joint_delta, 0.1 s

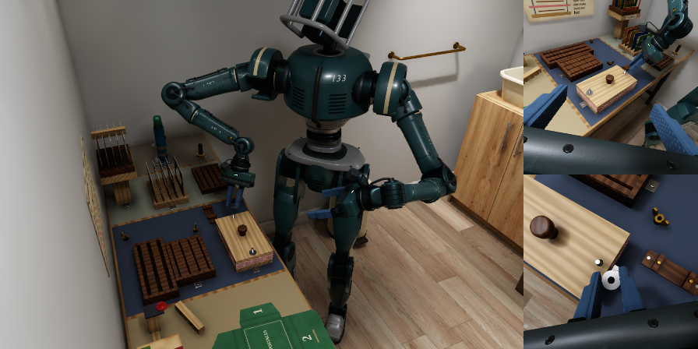R joints 70 61 -122 137 14 -70 -79, 319 -228 88, 47 -2 -88, -2 -100 1, 22. L joints 27 37 -22 103 -77 79 -63, 433 106 264, -4 -91 -42, -100 7 -5, 110. Torso joints 494. Base. Camera 1362 322 980, -77 -32 -55, -38 92 -1

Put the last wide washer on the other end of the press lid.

R503483497491497516485478 B500500500
